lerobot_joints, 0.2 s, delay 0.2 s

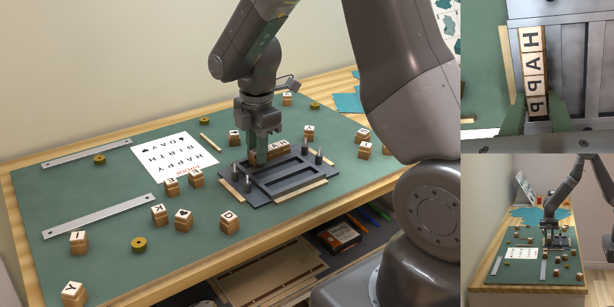R joints -8 41 99 0 39 97, 505 -5 47, 1 0 -100, -100 -2 -1, 26. Torso joints 482. Base. Camera -143 423 528, 74 -42 -52, -51 -86 -3
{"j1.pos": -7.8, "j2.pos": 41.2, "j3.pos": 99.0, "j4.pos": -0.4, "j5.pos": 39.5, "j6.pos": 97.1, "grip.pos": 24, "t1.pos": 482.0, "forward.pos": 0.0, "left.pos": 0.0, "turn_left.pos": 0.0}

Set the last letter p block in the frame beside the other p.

{"j1.pos": -7.6, "j2.pos": 41.6, "j3.pos": 98.9, "j4.pos": -0.2, "j5.pos": 39.2, "j6.pos": 96.7, "grip.pos": 37, "t1.pos": 482.0, "forward.pos": 0.0, "left.pos": 0.0, "turn_left.pos": 0.0}
